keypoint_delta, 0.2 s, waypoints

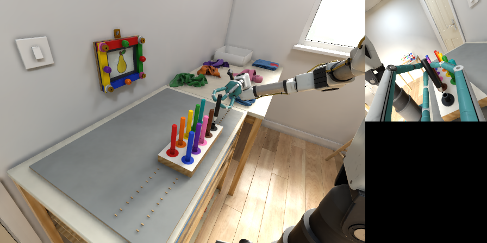R 188 347 692, -54 1 -84, -43 86 28, 21, tips 0 -16 199, 16 10 200, -14 7 199. Base. Camera 529, 5 56 83, 100 -9 0

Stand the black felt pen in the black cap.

R499517500494513504506489496t500502499i495496498m503500499 B500500500
